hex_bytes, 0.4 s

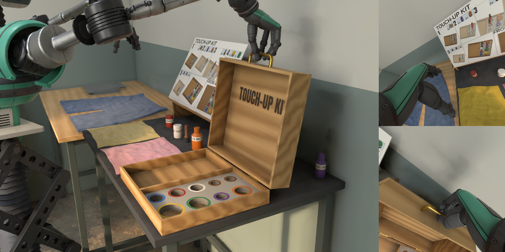R 201 147 1067, 0 100 0, 90 0 43, 0, tips 16 37 124, 27 49 125, 4 51 123, -12 52 121, -27 51 110. L -259 163 1526, 0 100 0, -66 0 -75, 96, tips 15 12 123, 21 -106 124, 4 -106 125, -13 -107 122, -28 -104 102. Base. Camera 509, -1 31 95, 100 3 0

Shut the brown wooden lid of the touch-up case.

7ED6C47BD7A7805815FFF8008008007FE7F47FC7FF80480C8008008007FD8017F3800800800800800800000800800800800800800800800800800800800800800800800800800
